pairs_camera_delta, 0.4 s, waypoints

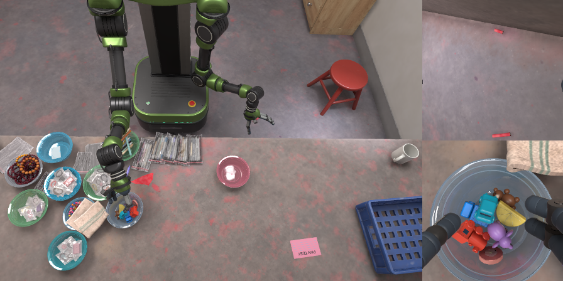R -389 271 1140, -23 82 53, -80 -47 37, 59, tips 0 -39 145, 12 38 146, -12 38 146. L 290 -78 1580, 52 61 59, -85 41 33, 126, tips 0 75 145, 12 -74 147, -12 -74 147. Camera 1672, 7 -43 -90

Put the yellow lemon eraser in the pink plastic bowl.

R: position x=-3 y=+5 z=+4 rotation rx=+3.3 ry=+5.8 rz=+4.5 grip=-1 thumb thumb_x=+0 thumb_y=+0 thumb_z=-1 index index_x=+0 index_y=+0 index_z=+0 middle middle_x=+0 middle_y=+0 middle_z=+0 | L: position x=+0 y=+0 z=+0
